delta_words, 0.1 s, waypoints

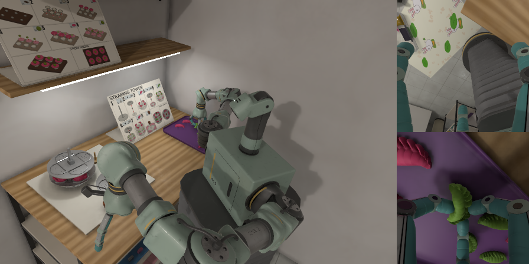R 108 884 1409, 1 100 0, 90 0 -44, 20, tips 0 -21 132, 15 8 131, -15 9 131. L -130 616 433, 0 100 0, -44 0 90, 142, tips 0 82 147, 71 -41 147, -71 -41 147. Base. Camera 1721, 7 55 83, 99 -13 0

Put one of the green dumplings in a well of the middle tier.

R left 58 up 32 near 56 ccw 6 close 5t500501500i498499499m502498499 L near 1
